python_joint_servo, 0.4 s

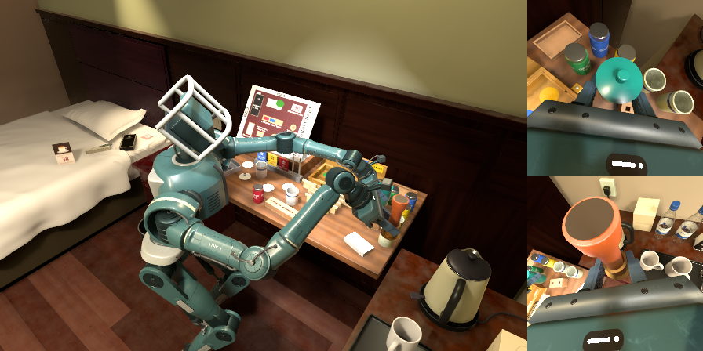R joints 90 26 -47 72 -136 89 29, 682 -216 605, 76 0 -65, 0 -100 0, 38. L joints 88 24 -83 53 -118 55 35, 760 211 396, 70 -1 -71, -1 -100 0, 54. Torso joints 323. Base. Camera 430 -932 1239, -12 81 -57, 99 14 0
right.servo_j([1.577, 0.449, -0.815, 1.258, -2.370, 1.556, 0.511])
right.gripper.move(0.038)
left.servo_j([1.543, 0.423, -1.457, 0.925, -2.068, 0.961, 0.603])
left.gripper.move(0.054)
torso.move(0.323)
base.move(0.000, 0.000, 0.000)

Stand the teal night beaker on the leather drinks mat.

right.servo_j([1.637, 0.424, -0.815, 1.204, -2.367, 1.574, 0.495])
right.gripper.move(0.001)
left.servo_j([1.570, 0.400, -1.488, 1.133, -2.091, 1.009, 0.715])
left.gripper.move(0.047)
torso.move(0.324)
